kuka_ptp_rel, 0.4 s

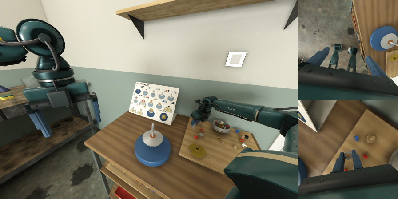R joints 82 89 -93 84 -91 61 7, 436 -596 76, 32 -5 -95, -19 -98 -1, 23. L joints 122 17 -93 87 -60 98 -108, 416 23 332, 0 0 -100, 0 -100 0, 110. Torso joints 316. Base. Head -30 25. Camera 109 -46 517, 79 -45 -42, -50 -87 0

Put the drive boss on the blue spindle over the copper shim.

R: PTP_REL {A1 2.08, A2 0.67, A3 5.11, A4 15.44, A5 -5.67, A6 8.44, A7 15.34}
R: GRIP(12.5)
